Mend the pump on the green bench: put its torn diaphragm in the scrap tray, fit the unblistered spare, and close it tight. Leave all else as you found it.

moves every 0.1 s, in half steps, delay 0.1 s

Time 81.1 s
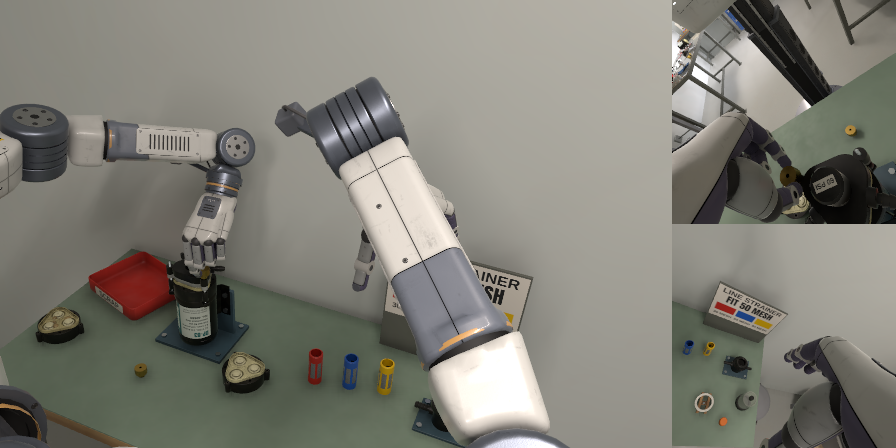C531 R523597397500600500567500574096t515488623i521606624m504606625r487607622l472604602e534584309 L450663482500600499530500595008t516470624i516438624m506456571r490459563l479460557e390600472

Lt499487497i501510497l500500499
L502502499503498500500
L502502499503466500500t498485496i501512496m500500499r500500499l500500499
L502504499503422500500t499484495i502513496m500500498r500500498l500499498
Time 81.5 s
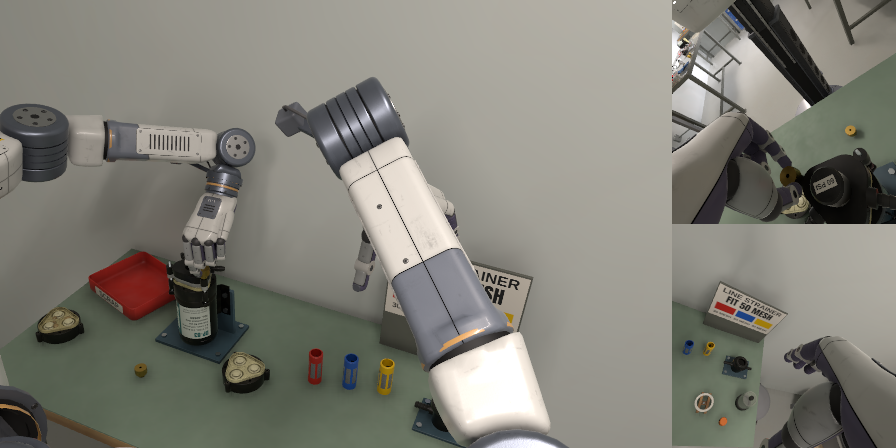C531 R523597397500600500567500574096t515488623i521606624m504606625r487607622l472604602e534584309 L450663482500600500529500596008t515470624i516439624m506456569r490459562l479460556e390600472

L503504500500390500500t499483494i502514495m500500498e401500520
L503502500500378500500t499482494i502515495m500500497r500499498l501499498
L503502500500374500500t500481494i502516494r500499498
L503502500502374499500i502517493m500499498r500499498l500500498e378482499
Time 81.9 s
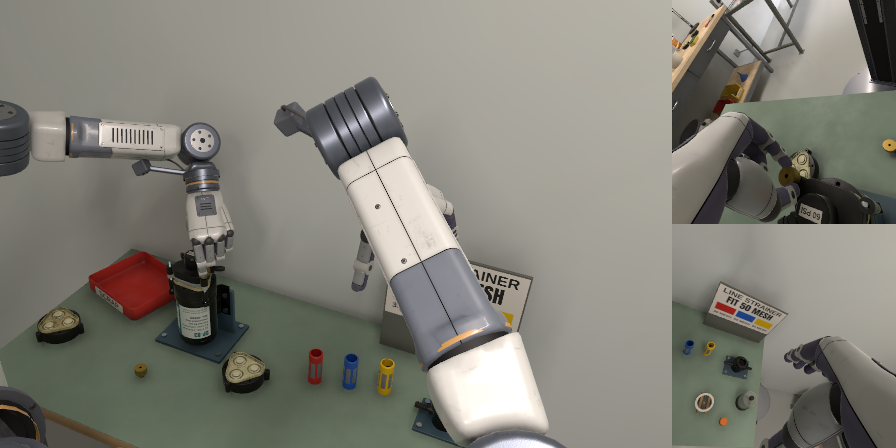C531 R523596397500600500567500574096t515488623i521606624m504606625r487607622l472604602e534584309 L450663482499600500459499591006t512469624i517439624m506456566r490458559l479459554e375600474

L504502502502382499500m500499498r500499498l500500498
L504502502500394497500t503481494i501516494m500499498r500499498e421464490
L504502505500402497500i501515495l500499499
L504502505500416497500t504481494m500500499r500500499e463452490
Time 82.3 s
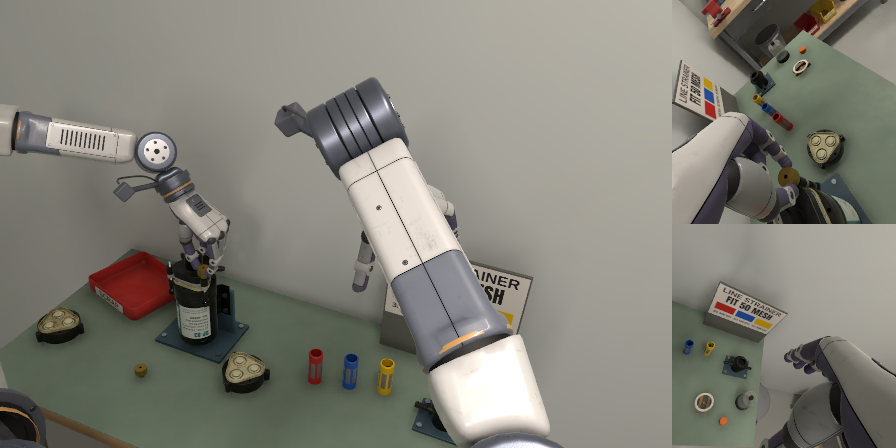C531 R523596397500600500567500574096t515488623i521606624m504606625r487607622l472604602e534584309 L450663481499600500408499538007t511469624i516439624m506455564r490457557l478459551e355596474

L501502504502428499500t503482494
L501502504502434499500m500500499
L501504504502436499500e498466494
L500504503500436497500e496496498
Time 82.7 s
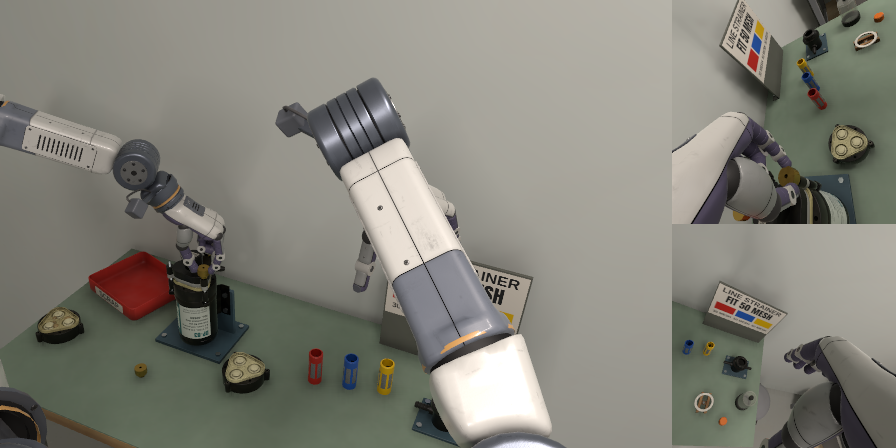C531 R523597397500600500567500574096t515488623i521606624m504606625r487607622l472604602e534584309 L450663481499600500400499491007t512469624i516439624m506455563r490457556l478458551e350587472

L500504503500434497500e494522502
L498504504499432498500e496540505
L498504504500422500500e509554509
L498504504500400500500t501483495
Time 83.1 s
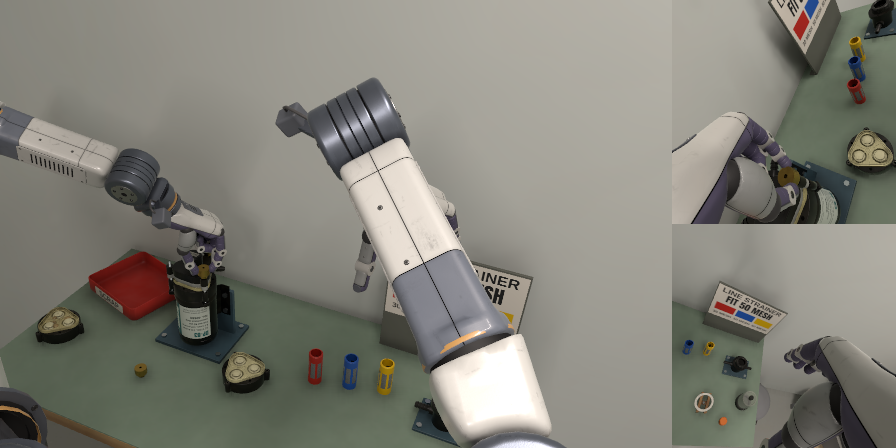C531 R523596397500600500567500574096t515488623i521606624m504606625r487607622l472604602e534584309 L451663482499600499414499449007t512469624i516439624m506455563r490457556l478458551e350589472

L498502504502384499500
L498502504502376499500
L497504502503376500500e605506506
L496504501503376500500e612494498
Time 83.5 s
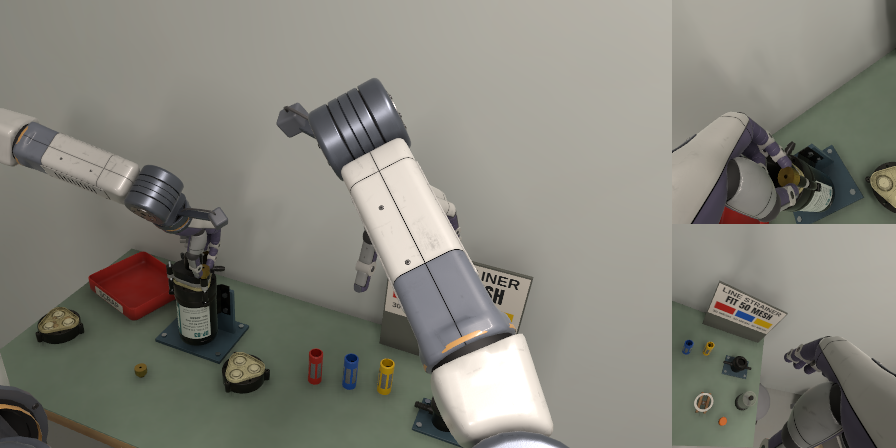C531 R523597397500600500567500574096t515488623i521606624m504606625r487607622l472604602e534584309 L451663482500600499473499404007t511469624i516439624m506455563r490457556l478458551e361595474

L496502501501376502500
L494502499501378502500e601502486
L493504497501376502500e596482480
L495504496501376502500e593454472
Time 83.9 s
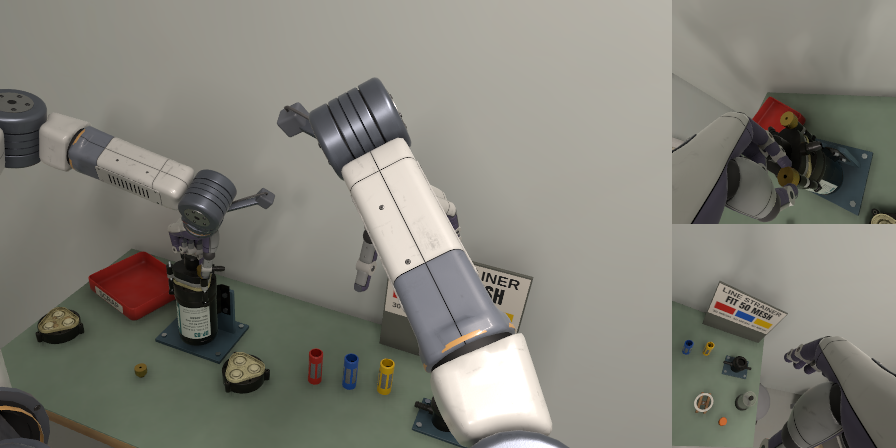C531 R523597397500600500567500574096t515488623i521606624m504606625r487607622l472604602e534584309 L451663482500600499553499415007t511469624i516439624m506455563r490457556l478458551e382595473

L496502498501400502500e572452473
L498500497500444500500e539464482
L499496498
L499490498
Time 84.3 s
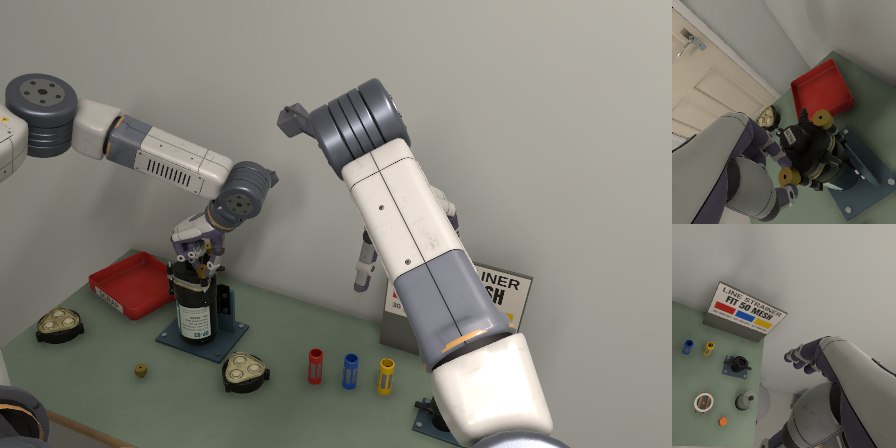C531 R523597397500600500567500574096t515488623i521606624m504606625r487607622l472604602e534584309 L450662482500600499589500455007t511469624i516439624m506455563r490457556l478458551e396588469

L499484498502500499500i503517494
L499476498
L500478500t502486496i502513495
L500486500t503493498i500506498r500499499
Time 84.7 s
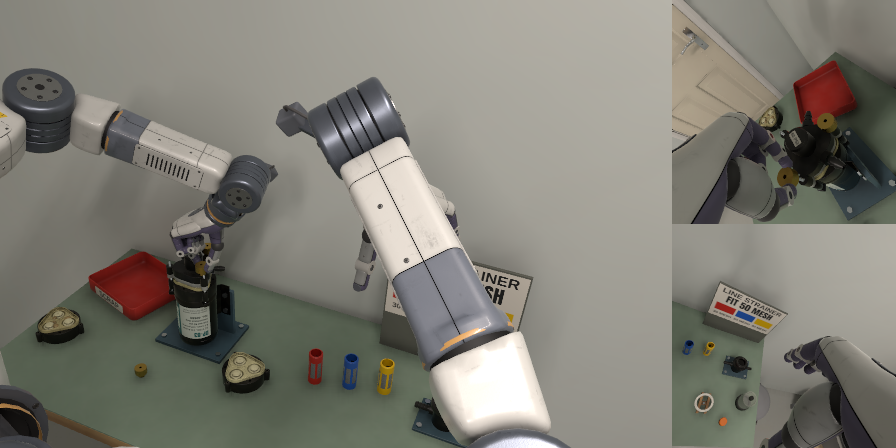C531 R523597397500600500567500574096t515488623i521606624m504606625r487607622l472604602e534584309 L450659482500600500590500455006t509468623i517439624m506455563r490457556l478458551e396586468

Lt504495499i500504499
Lt504494499
Li500505498
L500496500t502492498i500508497
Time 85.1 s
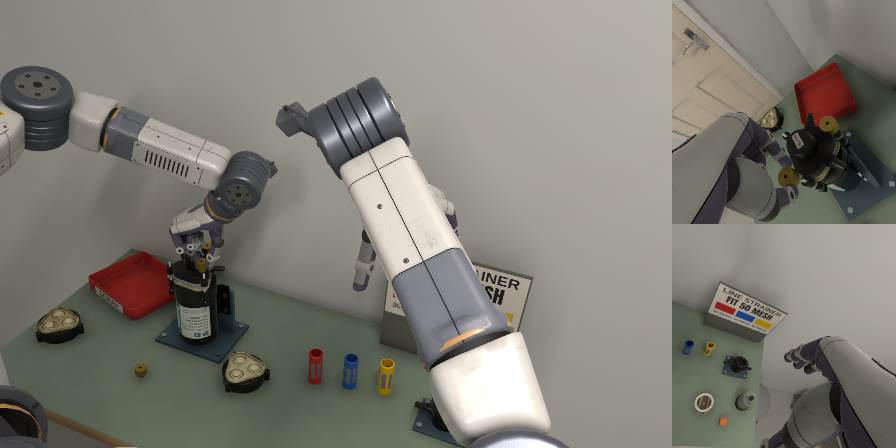C531 R523597398500600500567500574096t515488623i521606624m504606625r487607622l472604602e534584309 L450658482500600500590500455008t511469624i517438625m506455563r490456556l478458551e395585468

L498482497e496484498
L493466490500506500500e493458493
L480466465500534500500e472444495
L464478440500568500500e447446501
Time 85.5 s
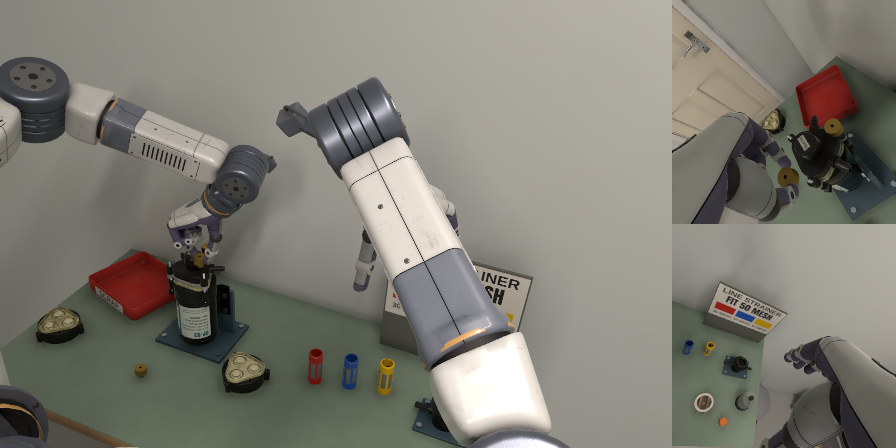C531 R523597398500600500567500574096t515488623i521606624m504606625r487607622l472604602e534584309 L449654481500600500588500453008t512469624i516438624m506455563r490456556l478458551e395581468

L450506420498594501500e427470511
L448530417500606500500t501490497i502510497e423496516
L456562428500610500500t501488497i502512497e434522518
L466586443498610501500t502486496i502514496e436542521
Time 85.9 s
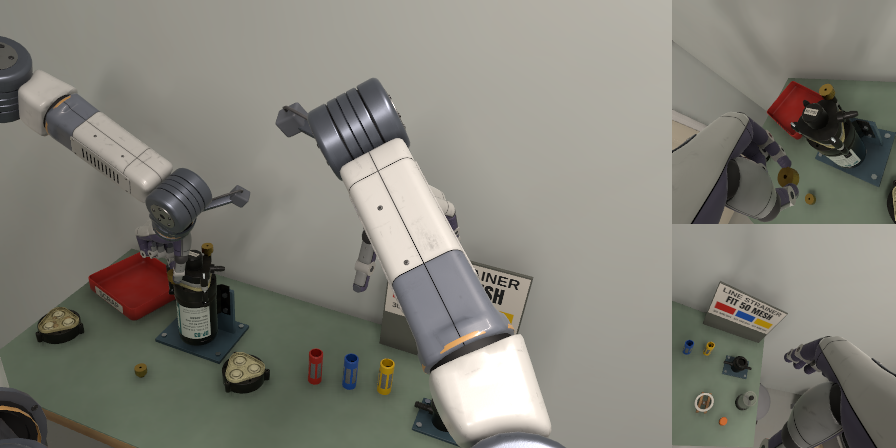C531 R523597397500600500567500574096t515488623i521606624m504606625r487607622l472604602e534584309 L440656466500600500542500409007t511469624i516438624m506455563r490456556l478458551e382575469

L478604459498612501500t503484496i502515495e423582526
L485608472497612500500t503482495i502517494e396612523
L489612481499612498500e378628512
Re500502500 L489612488499610498500t504484495i502515494e378612494
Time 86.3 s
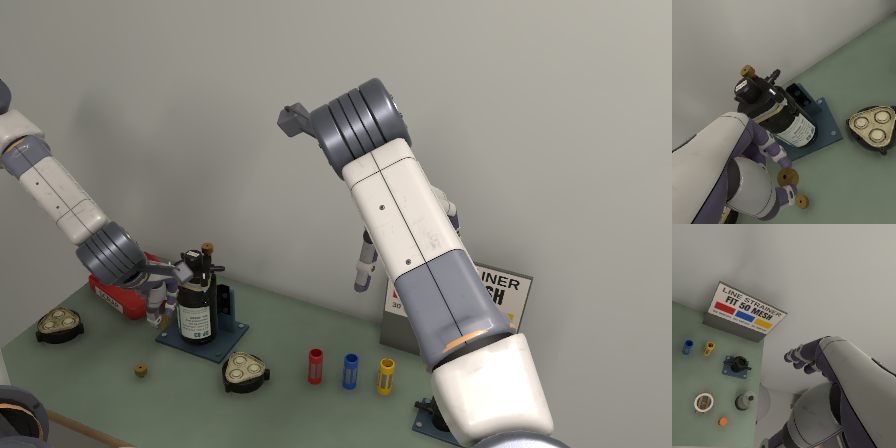C531 R523597397500600500567500574096t515488623i521606624m504606625r487607622l472604602e534584309 L436676458499600499468499405006t510468624i516439625m506455562r490456556l478458551e368589474

L490608493500606497500t504487496i502512495e398582485
L493604493500598497500t504489497i502510496e428560483
L495598496500566497500i501510497e465550488
L497586500500530497500t504484495i502515495
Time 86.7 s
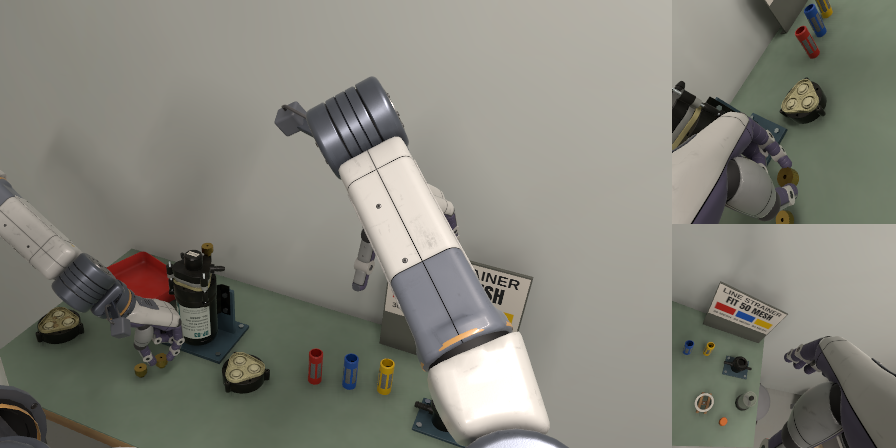C531 R523596397500600500567500574096t515488623i521606624m504606625r487607622l472604602e534584309 L435697456499600500415499447007t511469624i517439624m506455562r490456556l478458551e348606472

L500566503t503482494i502517494
L500544503t503486496i502514495
L501522502t501496499i500504499
L500508500500496500500t501502500i500498500
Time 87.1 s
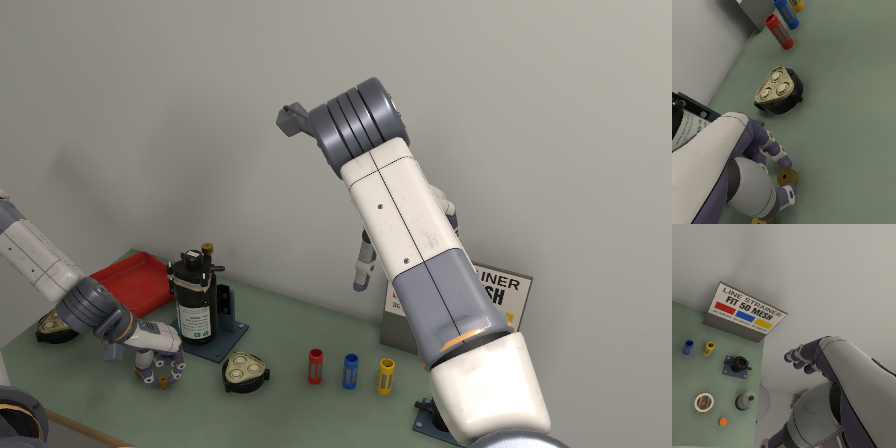C531 R523597397500600500567500574096t515488623i521606624m504606625r487607622l472604602e534584309 L434709456500600500411500454006t510468624i517439624m506455562r490456556l478458551e348614472

Lt501503500i500496500
Lt501503500i500496500
hold
Lt501503500m500501504r500502503l501502502
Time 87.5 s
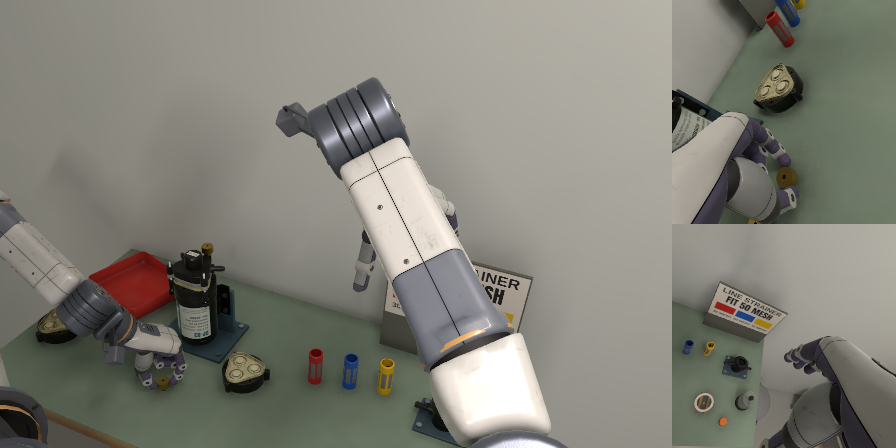C531 R523597397500600500567500574096t515488623i521606624m504606625r487607622l472604602e534584309 L434709456500600500412500452012t511472624i516435625m506455562r490456556l478458551e349615471

Lt503502500i499499500m500501506r500501503l500501503
L500490500i499498501m500500506r500501505l500502506
L500472500m500500506r500501503l500501504
L500444503t501501500m500500502r500503504
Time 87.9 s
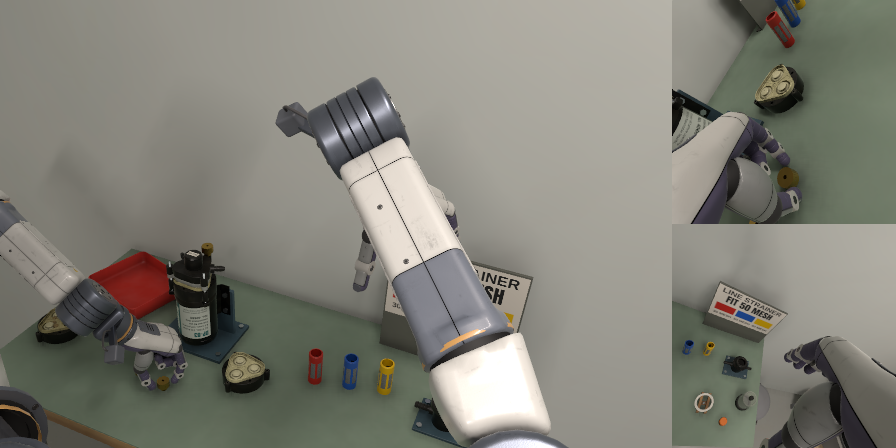C531 R523597397500600500567500574096t515488623i521606624m504606625r487607622l472604602e534584309 L434708456500600500412500452015t514474624i516432625m506456569r490458560l478460556e349614472

L500416503m500500502r500501504l501500502e480450500
L501396504500512500500m500500502r500501504
L503386508501534502500e454434491
Re500500500 L503390510501550502500m500500502l500500501e446446483
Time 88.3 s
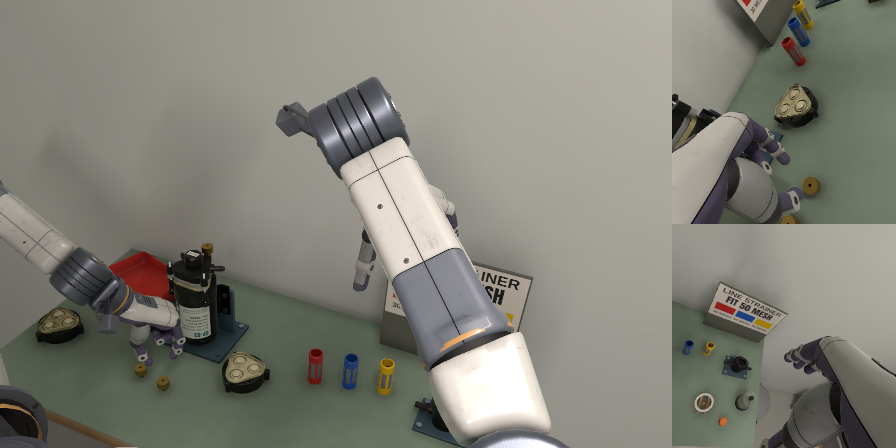C531 R523597397500600500567500574096t515488623i521606624m504606625r487607622l472604602e534584309 L434691456500600500410500457016t514475624i515432626m506456572r490460565l479461558e344606471

L504406512500556500500m500500502e458450483
L505420514497558500500e475448489
L506426515498558501500l500500501
L508430519500556500500e494470495
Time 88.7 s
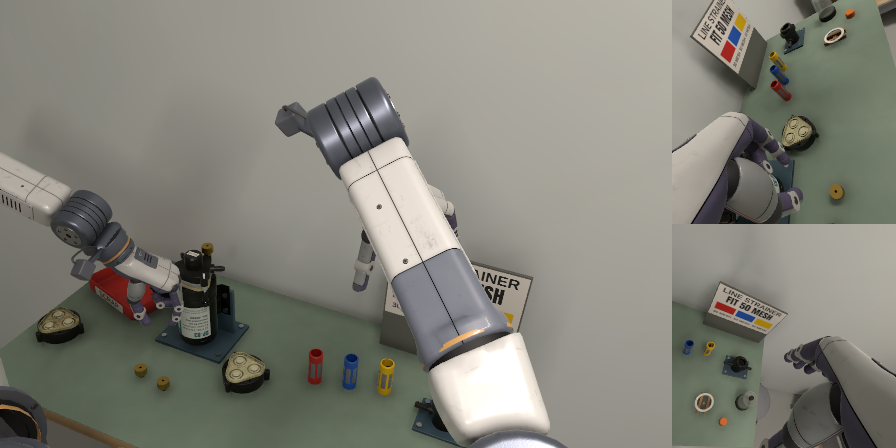C531 R523596397500600500567500574096t515488623i521606624m504606625r487607622l472604602e534584309 L435673459500600500400500493016t514475624i515432626m507456574r490460566l479461559e336595469

L508432521500556500500e496496498
L508434524498556501500e500516503
L509434530498560501500e519522509
L517436554498572501500e546526519
